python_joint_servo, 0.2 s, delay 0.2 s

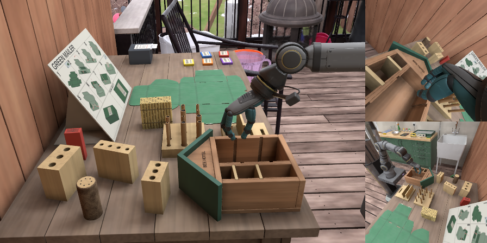R joints -16 12 -29 83 17 51 -20, 558 -41 973, 1 0 -100, 100 4 1, 14, tips 12 26 105, 17 53 105, 3 53 105. Torso joints 374. Base. Camera 665 647 1400, 3 -87 -49, -100 -2 -3
arm.servo_j([-0.273, 0.211, -0.498, 1.443, 0.305, 0.883, -0.343])
arm.gripper.move(0.014)
arm.move_thumb(0.012, 0.026, 0.105)
arm.move_index(0.017, 0.053, 0.105)
arm.move_middle(0.003, 0.053, 0.105)
torso.move(0.374)
base.move(0.000, 0.000, 0.000)

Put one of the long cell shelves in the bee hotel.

arm.servo_j([0.014, 0.281, -0.527, 1.382, 0.538, 0.984, -0.697])
arm.move_middle(0.003, 0.052, 0.105)
